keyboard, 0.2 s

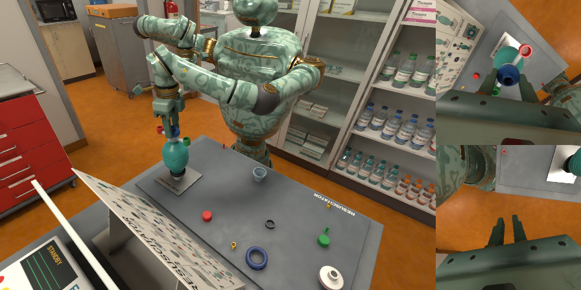R -118 355 862, 0 100 0, -33 0 -94, 18. L -139 389 587, 0 100 0, 24 0 97, 46. Base. Camera 625, 1 61 79, 100 -2 0

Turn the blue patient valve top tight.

L> x1
